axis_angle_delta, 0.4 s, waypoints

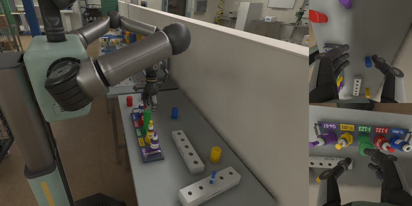R 441 31 201, 0 0 -100, 2 100 0, 49, tips 0 -32 145, 23 17 145, 0 35 147, -23 27 148. L 621 299 219, 1 0 -100, 99 -13 1, 56, tips 0 38 145, 23 -36 147, 0 -36 147, -23 -36 147. Base. Camera 84 -776 721, 37 79 -49, 91 -41 2

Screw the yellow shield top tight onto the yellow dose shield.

right position: 6.7 -9.3 -0.6; rotation: 0.01 0.03 1.00 20.0; gripper: 6.8; thumb: 0.0 -1.0 0.0; index: 0.0 2.2 0.1; middle: 0.0 0.8 0.0; ring: 0.0 1.2 -0.1
left position: 0.0 -0.1 0.0; rotation: 0.99 0.08 -0.09 0.1; thumb: 0.0 0.0 0.0; index: 0.0 -0.1 0.0; middle: 0.0 0.0 0.0; ring: 0.0 0.0 0.0
base: 0.0 0.0 0.0
